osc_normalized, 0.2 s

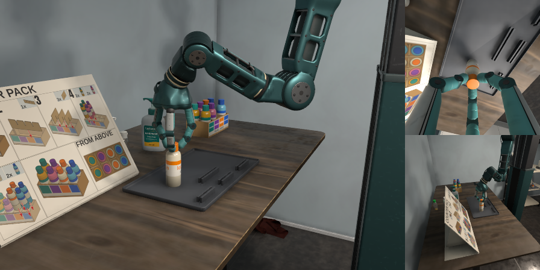R 392 176 114, 0 0 -100, -97 23 0, 20, tips 0 -18 152, 16 10 152, -16 9 153. Base. Camera 3 1009 398, 34 -90 -27, -94 -35 1

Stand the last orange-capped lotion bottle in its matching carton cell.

[0.004, -0.008, 0.113, 0.000, 0.000, 0.000, 0.94, 0.000, 0.025, -0.009, -0.030, -0.017, -0.012, 0.028, -0.017, -0.015, 0.000, 0.000, 0.000]
